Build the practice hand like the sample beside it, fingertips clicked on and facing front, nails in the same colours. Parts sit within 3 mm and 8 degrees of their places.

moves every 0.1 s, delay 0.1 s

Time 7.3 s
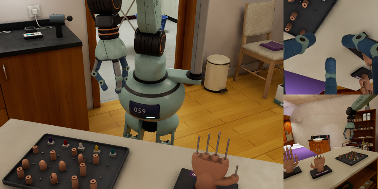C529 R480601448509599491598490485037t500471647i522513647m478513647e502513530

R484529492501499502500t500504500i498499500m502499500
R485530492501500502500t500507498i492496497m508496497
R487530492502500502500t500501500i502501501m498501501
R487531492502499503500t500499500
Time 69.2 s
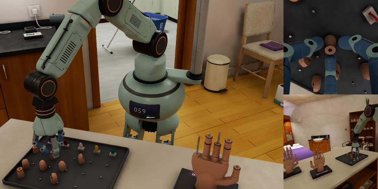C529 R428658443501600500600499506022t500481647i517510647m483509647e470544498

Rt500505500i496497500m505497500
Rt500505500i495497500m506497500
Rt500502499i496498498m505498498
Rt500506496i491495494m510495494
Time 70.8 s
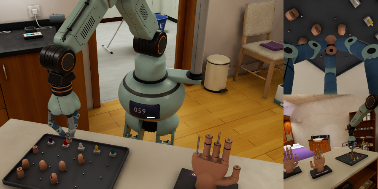C529 R452631436500600501600500507013t500485646i513508646m488506646e487529505

R549475486500499499500m513494493
R549477486
R549478485500499499500
R550479485500498499500
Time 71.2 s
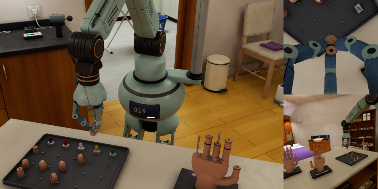C529 R471621431500600501600500508013t500485646i513508646m488506646e496525507

R551480485
R551481485500499500500
R551482485
R551482485500499499500
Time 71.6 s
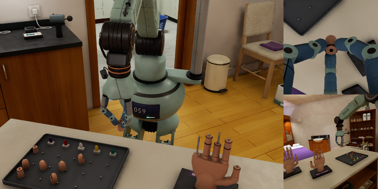C529 R495612424499600501600501510013t500485646i513508646m488506646e504525506

R552483485500499499500
R552484485500499499500
R552484485500499499500
R552485485
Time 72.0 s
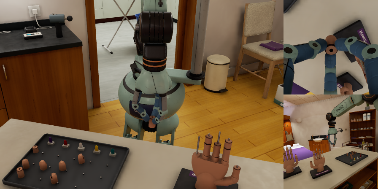C529 R518604418500600501599500511013t500485646i513508646m488506646e512527503

R552486484500499500500
R553487484
R551488485500499499500
R549490486
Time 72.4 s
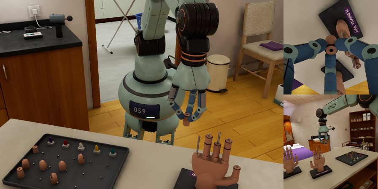C529 R541598412500600501599500512013t500485646i513508646m488506646e522534495

R541493488500499499500
R528497492
R515500496
R505500499
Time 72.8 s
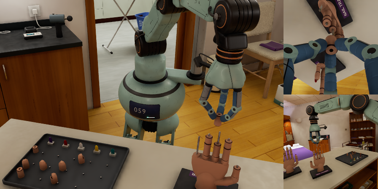C529 R554596408500600501599500513013t500485646i513508646m488506646e529542490

Rm513495493
hold
hold
R499506499
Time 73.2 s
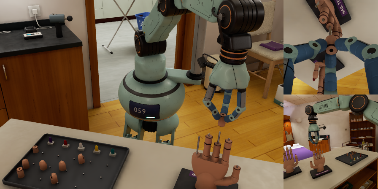C529 R554596408500600501599500513013t500486646i513508646m488507646e529542490

R499512499501499500500
R499515499
R499516499
R499520500
